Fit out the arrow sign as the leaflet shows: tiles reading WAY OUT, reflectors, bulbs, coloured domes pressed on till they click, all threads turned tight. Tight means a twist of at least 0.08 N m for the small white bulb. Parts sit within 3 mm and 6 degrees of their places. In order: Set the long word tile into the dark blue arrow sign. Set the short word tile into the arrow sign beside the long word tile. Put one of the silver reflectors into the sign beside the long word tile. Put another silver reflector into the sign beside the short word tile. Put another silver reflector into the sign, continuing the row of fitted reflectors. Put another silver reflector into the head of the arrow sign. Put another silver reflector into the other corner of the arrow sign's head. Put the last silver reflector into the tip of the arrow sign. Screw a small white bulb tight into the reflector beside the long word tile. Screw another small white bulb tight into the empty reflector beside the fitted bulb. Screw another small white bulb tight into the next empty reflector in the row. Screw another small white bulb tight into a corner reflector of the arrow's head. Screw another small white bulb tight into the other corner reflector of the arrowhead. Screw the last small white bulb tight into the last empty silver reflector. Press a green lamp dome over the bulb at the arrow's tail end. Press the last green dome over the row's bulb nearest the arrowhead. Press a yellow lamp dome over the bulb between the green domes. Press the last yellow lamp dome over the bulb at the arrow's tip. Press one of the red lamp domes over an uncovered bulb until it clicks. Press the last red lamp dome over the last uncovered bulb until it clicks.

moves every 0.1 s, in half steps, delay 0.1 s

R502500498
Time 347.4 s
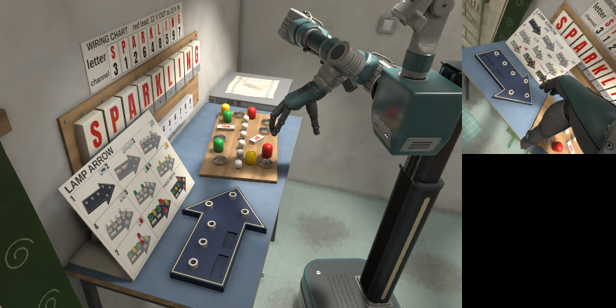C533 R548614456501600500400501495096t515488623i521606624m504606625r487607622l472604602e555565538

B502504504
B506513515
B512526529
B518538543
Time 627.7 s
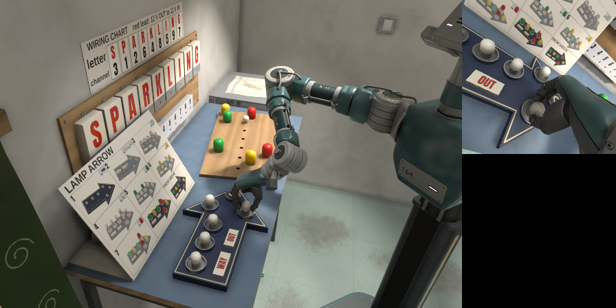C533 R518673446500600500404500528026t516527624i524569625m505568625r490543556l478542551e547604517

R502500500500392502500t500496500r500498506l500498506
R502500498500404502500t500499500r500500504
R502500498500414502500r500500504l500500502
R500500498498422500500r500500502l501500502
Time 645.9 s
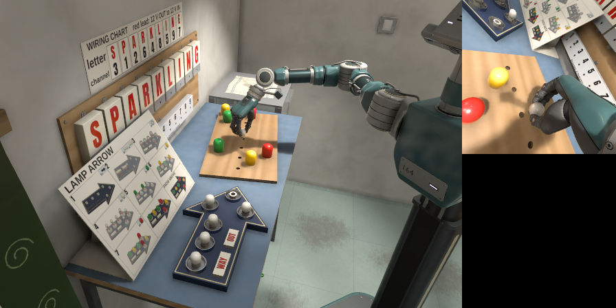C533 R518666541499600501424500435019t514529624i523562625m505563625r490542556l478542551e615609551

R484502379500436500500
R486502381500438500500
R486500381500438500500
R486500381500436498500
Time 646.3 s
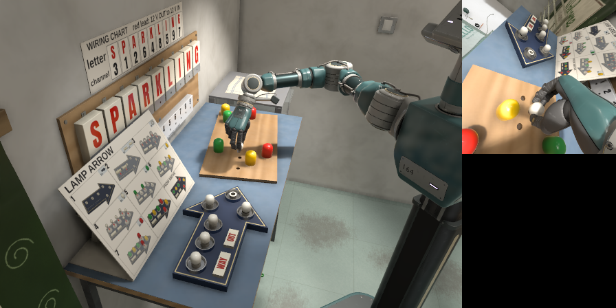C533 R514666517499600501461500408019t514529624i523562625m505563625r490542556l478542551e600608550

R486500381500436498500
R488502381500438500500
R488500381500438500500
R488502383500438498500
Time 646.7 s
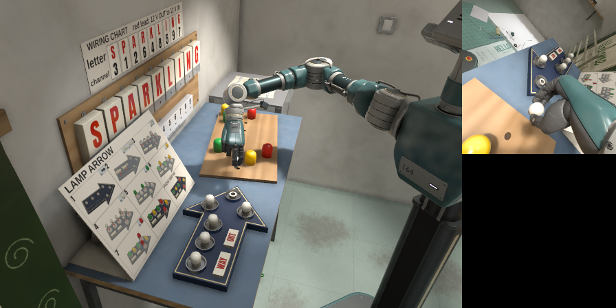C533 R511666492499600500507500400019t514529624i523562625m505563625r490542556l478542551e580604544

R487506389500438500500
R490514411500438500500
R494520435500442500500
R498516466500462500500
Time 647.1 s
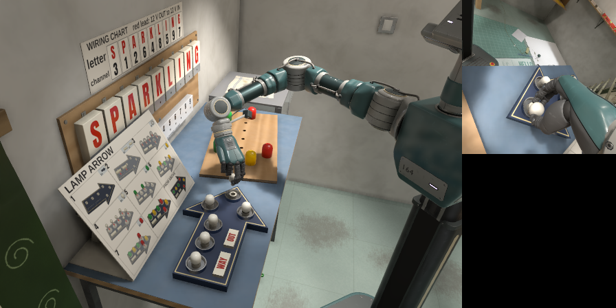C533 R508667471500600500551500414019t514529624i523562625m505563625r490542556l478542551e559600530

hold
R502500500
hold
hold
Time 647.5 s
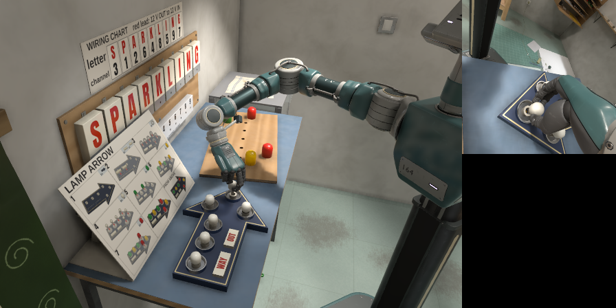C533 R508669467500600500565500424019t514529624i523562625m505563625r490542556l478542551e553600525

R504502496
R508504497
R508506497
R504508498
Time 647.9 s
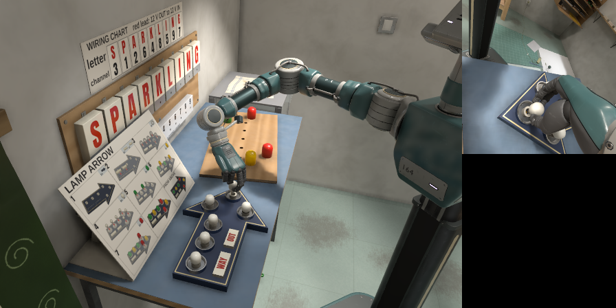C533 R509670466500600500564500423019t514529624i523562625m505563625r490542556l478542551e553600525

R502510498
R500510498
R500510498
R502510498
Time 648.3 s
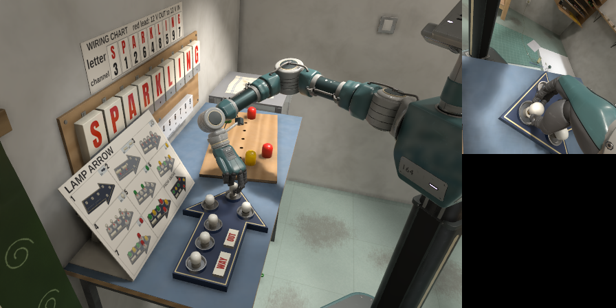C533 R509671466500600500564500423019t514529624i523562625m505563625r490542556l478542551e553601525

hold
R502506498
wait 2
R500504498500504500500
R500502498500514500500
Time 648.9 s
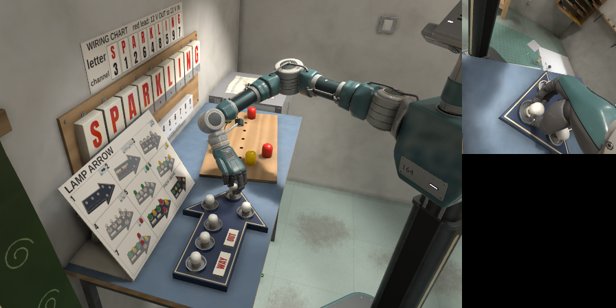C533 R509672466500600500564500423019t514529624i523562625m505563625r490542556l478542551e553601525

R500502498500548500500
R500502498500584500500
R502502500500602500500
R502504500498604500500
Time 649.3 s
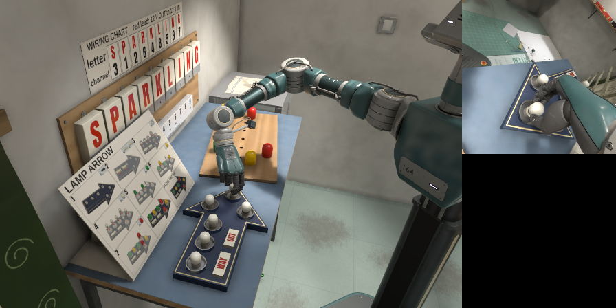C533 R509672466500600500527500404019t514529624i523562625m505563625r490542556l478542551e559602531

R502504500498596500500
R502502500500588500500
R502504498500580500500
R502504498500576502500e537508518
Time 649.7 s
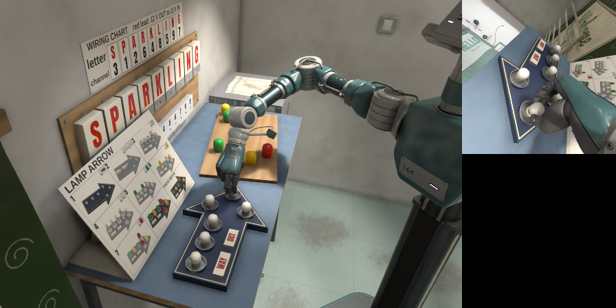C533 R509672466500600501461501408019t514530624i523562625m505563625r490542556l478542551e572603540

R502504498500572500500
R502504498500572500500
R502504498500572500500
R502504498500572500500
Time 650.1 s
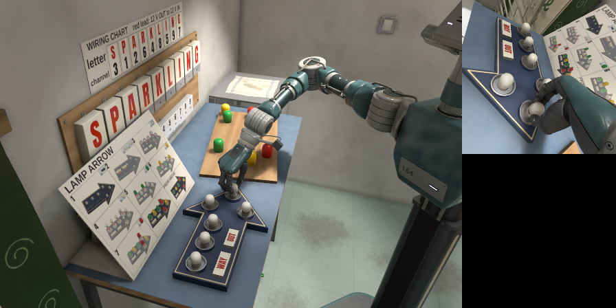C533 R509672466500600500420500440018t514530624i523562625m505564625r490542556l478542551e577604542

R502504496500578500500
R502502496500586500500
R500502496500592498500
R500504496500598498500
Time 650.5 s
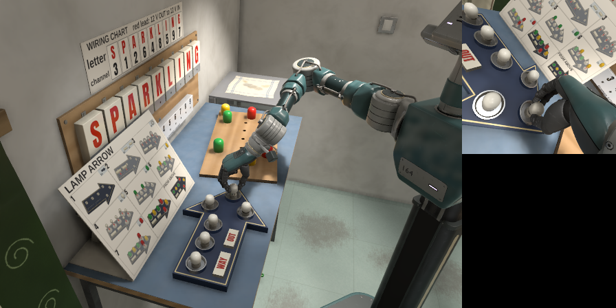C533 R509672466499600499400499494018t514530624i523563625m505564626r490542556l478542551e571604539

R500504496502604498500
R500502496502606498500
R502502496500608498500
R502502496500608500500
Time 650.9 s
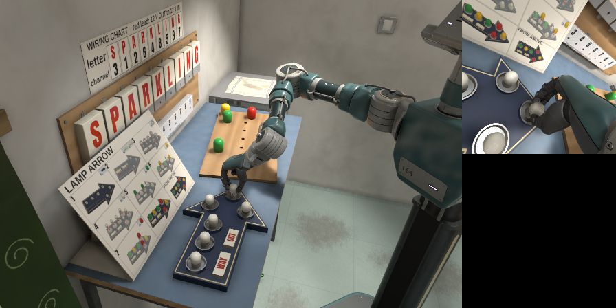C533 R508672466499600499422500563019t513530624i523562625m505564626r490542556l478542551e555605527

R502502496502606498500
R502502496500606498500e452460437
R502502496500592498500t502513496i499493498m500492497
R502502496500552498500t500503500i500498500m500498500
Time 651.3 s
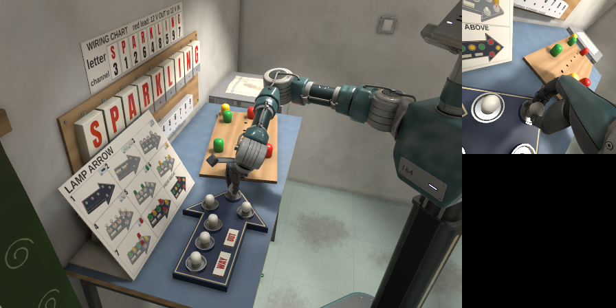C533 R508672466499600500487500599019t513530624i523563625m505564625r490542556l478542551e543605512

R502502496500514498500t500499500i500501500m500501500
R502502496500498498500t500498500i500501500m500501500
R502502494500484498500t500498500i499502500m500501500
R502502496500446500500t500498500i499502500m500502500
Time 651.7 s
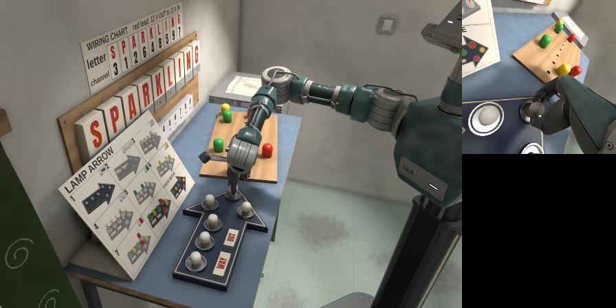C533 R508672466500600500499500600023t513528624i524565626m505566626r490542556l478542551e541603508

R502502498502408500500t501494500i500507499m500506499r500499502l500499502
R502500498502392500500i500507499m501506499r500497503l500498504
R504500498502390500500i500504499m501504499r500499506l500499503
R504500498502390502500t501499500i500501500m501500500r500499504l501498503
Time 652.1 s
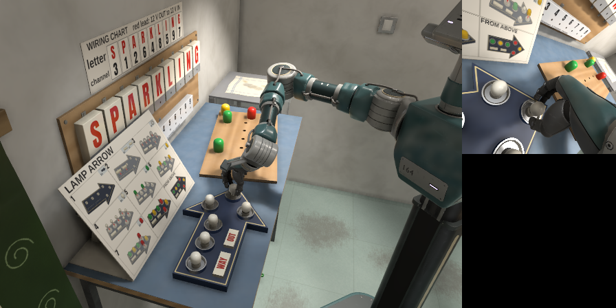C533 R508672465500600500439500579035t514523624i523572625m506572625r490540559l478540554e546602516

R504502500500390502500l501498503
R502502500500390500500r500500502l501499503
R502500500500392500500i500499500r500500502
R502500500500402502500r500500502
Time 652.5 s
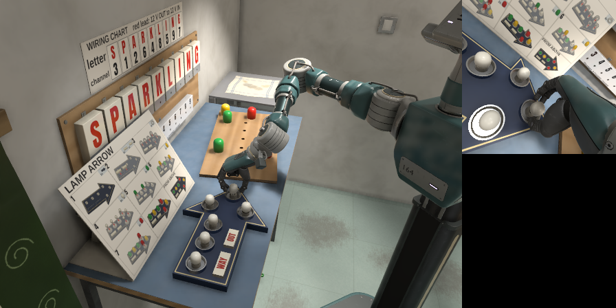C533 R509673466501600501401501512035t515522624i523572625m507572625r490540563l479538558e562603533

R502500502500412502500r500500502l500500501
R500502500500418500500r500500502e554508530
R498500500498426500500l500501501
R496500500498430500500
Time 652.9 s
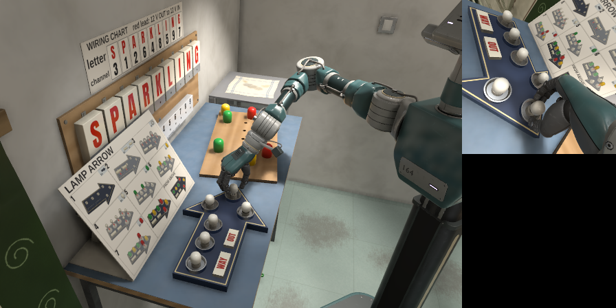C533 R510673466500600502414501450035t515522624i523572625m507572625r490540566l479538559e575604541

R498500500498432500500
R498502498500432500500
R498500498500432500500
R500502496500428500500
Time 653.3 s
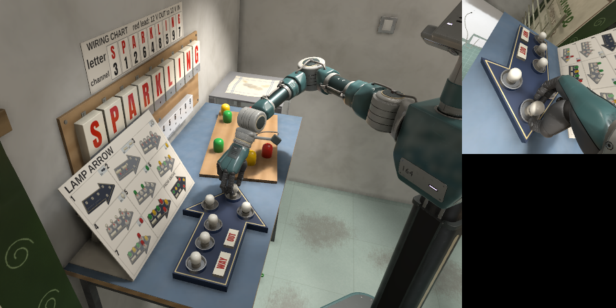C533 R509673467500600501448501415035t515522624i523572625m507572625r490540566l478539559e576604542

R500502496500420500500e459490477
R500500496500410500500
R498500496502402500500
R500502496502394500500
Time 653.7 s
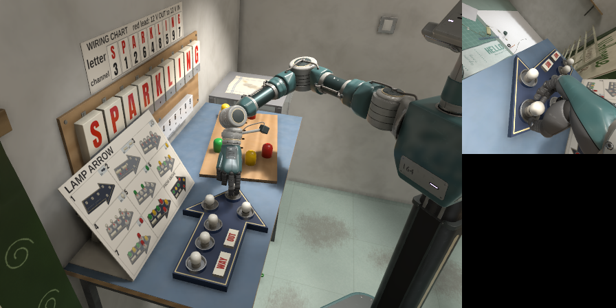C533 R509673467500600500505500400035t515522624i523572625m507572625r490540566l478539559e568602537

R500502496502390500500
R500500496502388500500
R500500496502388500500
R500502496504388500500
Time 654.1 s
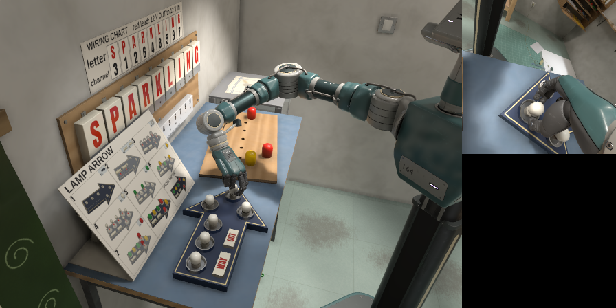C533 R508672467499600500575501434035t515522624i523572625m507572625r490540566l478539559e553604524

R500502498504388500500
R500500498504392500500t500501500m500499500
R502500498504428500500t500506500i500494500m500493500
R502500498504478500500t500511500i500489500m500488500
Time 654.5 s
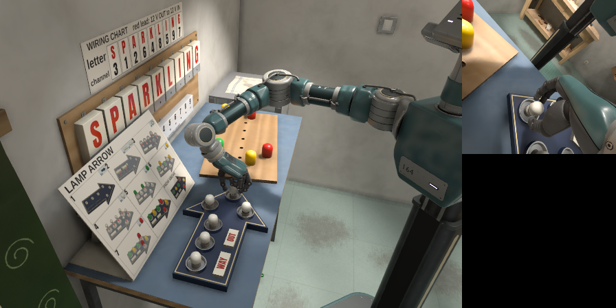C533 R508672466500600499600500505034t515523624i523571625m507571625r490540566l478539559e543606511

R502502502502536500500t500511500i500489500m500489500
R502502502500582500500t500503500i500501500m500498500
R502502502500608500500t501505498i499498499m499498498r500500499
R502504502500614500500t503514495i499494497m499494496r500500497l500500498e549472569
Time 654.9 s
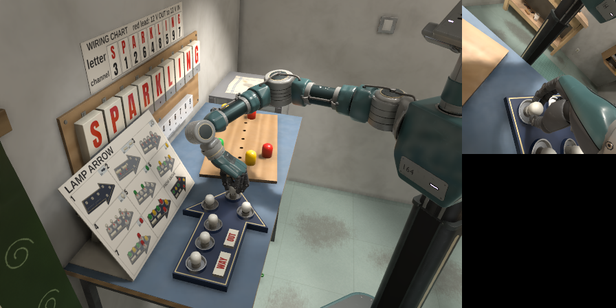C533 R508672466500600500596500472022t514528625i524565626m507564626r490540566l478539559e544606513

R504502500500616500500t504520493i499490497m499490495l501500497
R504500500498616500500r500500497
R504502502498616500500t503519494i498490497m500490496r500500497l501501498
R506502500498614502500r500500497l501500498
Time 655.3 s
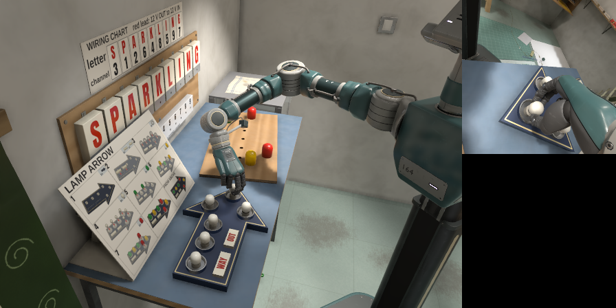C533 R508673466500600501544500410019t514530624i524564625m506563625r490540562l479539557e556603527

R506500500498606502500r500500497l500500498
R506502498498594500500
R504502498500586500500r500501497l500500498
R504502498500578500500e544506525
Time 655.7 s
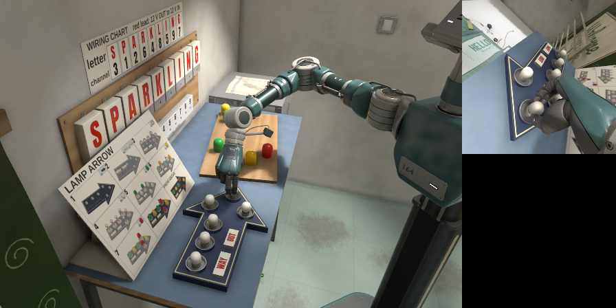C533 R509673466500600501472501404019t514530624i523564625m506563625r490540559l479540554e570603539

R506502496498572500500l500501498
R506502496498570500500
R504502494500570500500r499501499l500501499
R504502494500570500500
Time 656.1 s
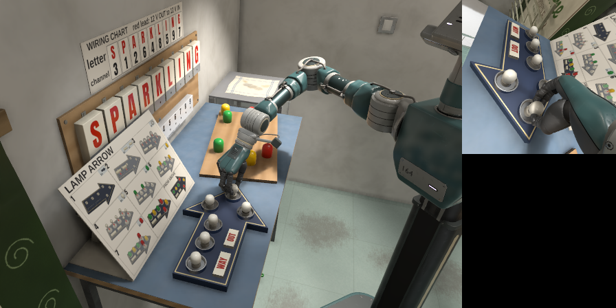C533 R509673467500600500427500431019t514530624i524565625m506564625r490541557l478541552e576604542

R504502494500570500500
R505502492500578500500t504518494r500502499l500501499
R503500492500588502500
R503500492500596502500
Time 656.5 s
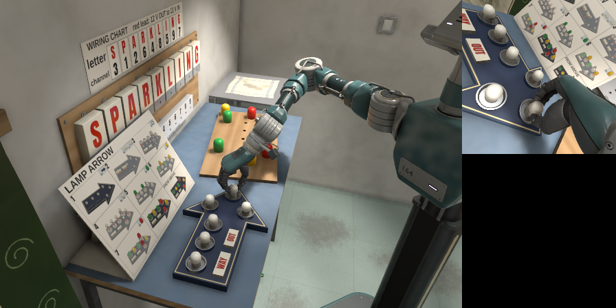C533 R509673467500600500402500479019t515530624i523565625m506564625r490542556l478542551e573604540

R501502492500604500500
R499500492500610500500
R499500492500614500500
R499500492500600502500e429472429
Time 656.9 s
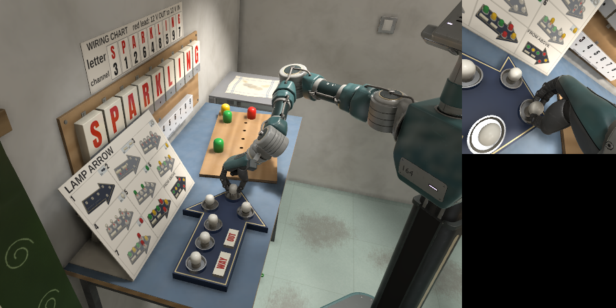C533 R509673467500600500415500552019t515530624i523565625m506563625r490543556l478542551e559607530

R499500492500560502500
Re483454479
Re498474496
hold
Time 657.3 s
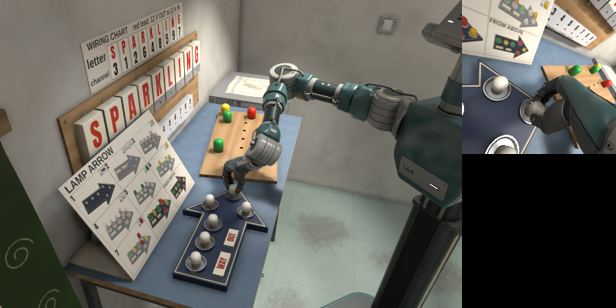C533 R509673466500600500439500579019t515530624i523565625m506563625r490543556l478542551e548603519

R498500494500498500500t502512497i499493498m500493498
R498500494500494500500t500503500i500498500m500498500
R498500494500492500500t500499500i500501500m500501500
Rt500499500i500501500m500501500
R498500494500484502500t500498500i500502500m500502500
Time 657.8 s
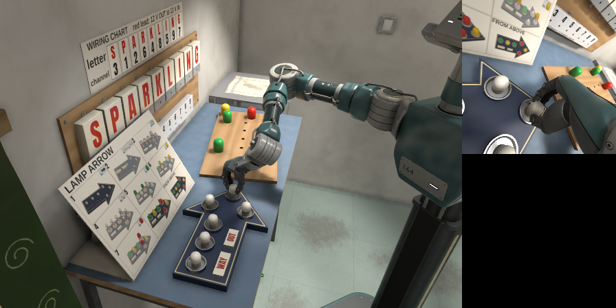C533 R509673466500600500437500578021t514529624i524566625m506565626r490543556l478542551e549603519

R500500496500444502500t500498500i500502500m500502500
R500502496500406500500t500495500i500505500m500506499r500499502l500499501
R504500500502390500500t501495500i500504500m500506499r500497503l501498505
R504500500502388502500t501496500m500504500r500498506l500499503
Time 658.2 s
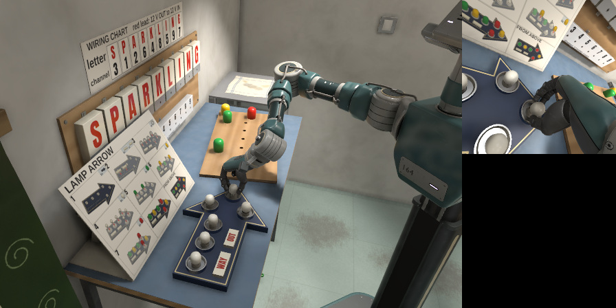C533 R508673465501600500413500550028t514526624i524569625m506569625r490543556l478542551e555603527

R504500500500396502500r500499504l501499505
R502500498500404502500m500499500l501499504
R500500498500414502500r500500502l501499504
R500500498498424502500r500500502l500500502
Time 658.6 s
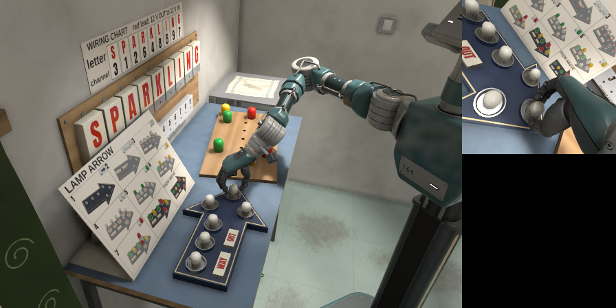C533 R509673466501600501403501477035t515522624i524572625m506573625r490540562l479540557e571603539

R500500500498430500500r500500502
R498500500500432500500r500500502l500500501
R498502498500432500500r500500502
R500502496500430500500
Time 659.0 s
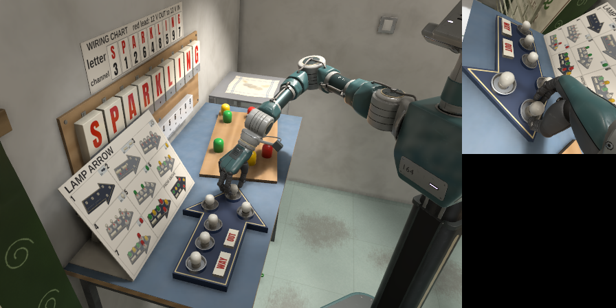C533 R509673467500600501428501431035t515522624i524572625m506572625r490540564l478539559e576603542

R500502498500428502500r500500501
R500500498500422502500
R500500496500416500500
R500500494502406500500
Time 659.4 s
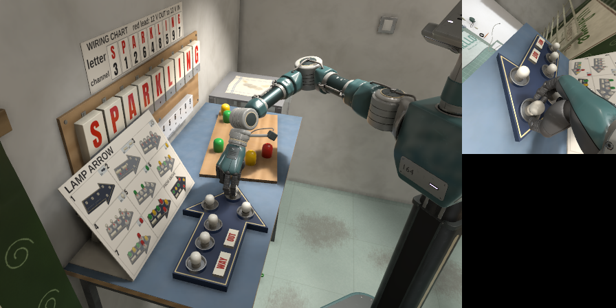C533 R509673467499600501472501404035t515522624i524572625m506572625r490540566l478539560e572603540

R500502494502396500500
R500502496502388498500
R500500496502386498500e419488428
R500500496502386500500
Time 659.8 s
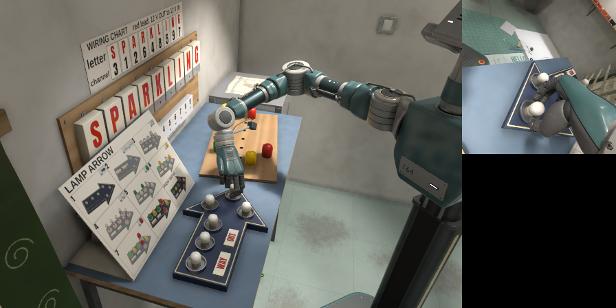C533 R509673467499600500543501410035t515522624i524572625m506572625r490540566l478539560e558605530

R498498498504386502500e435488426
R502504498504384500500
R500502498504384500500
R502502498504412500500t500505500i500494500m500495500e471498456
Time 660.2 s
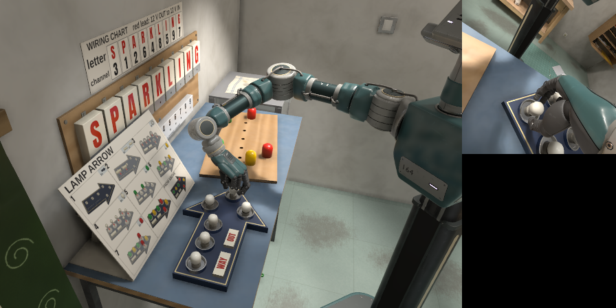C533 R508673466499600499596501471035t515522624i524572625m506572625r490540566l478539560e545602514

Rt500510500i500489500m500489500
R502500502504518500500t500511500i500488500m500489500
R502502502502572500500t500508500i500499500m500495500
R502502502500604500500t501503499i499497499m500499499e536504559
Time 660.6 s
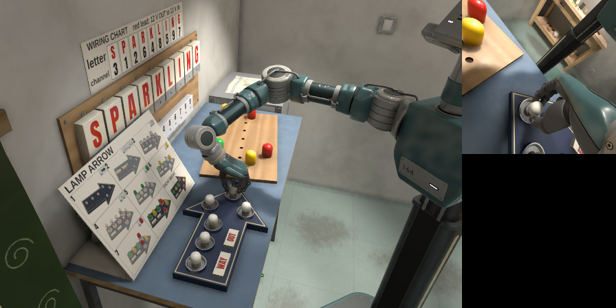C533 R508673466500600500600500503021t515528625i524565626m506564626r490540566l478539560e541602509

R502502502498614500500t503511496i498493497m500495497r500500498l501500498
R504502500498614500500t504518493i498488496m500491495r500500497
R504502502498616500500t504520493i498488496m500490496r500500497l501500497
R504502500498616500500i499488496r500500497
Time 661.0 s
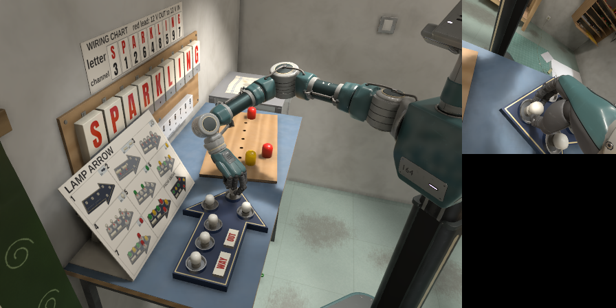C533 R508673466499600500574501432020t514529624i524564625m506563625r490540564l479539558e551603522

R504502500498616500500r500500497l501500497
R504500500498608500500t504520494r500500497
R506502500498598500500r500500497l500500498
R506502500500588500500m499490496r500501497l500500498
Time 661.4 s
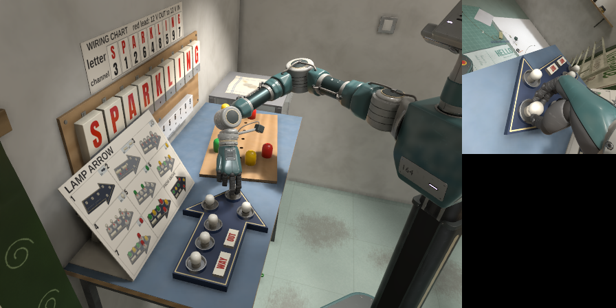C533 R508673466500600501501501400019t514530624i525564625m507563625r490540560l479539555e566603536

R506502498500580500500
R504502496498572500500r500501498l500501498
R504502496498568500500
R506502494500568500500
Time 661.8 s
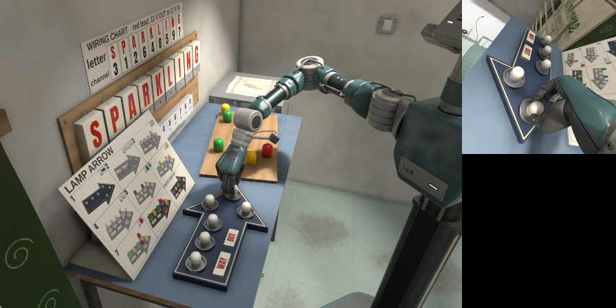C533 R509673467500600501446500416019t514530624i525564625m506563625r490541558l479540553e575603541

R504502494500568500500t504519494i497487496r499501499l500501499
R504502494500568500500
R505502492500572500500
R503502492500582500500t504519494r500502499
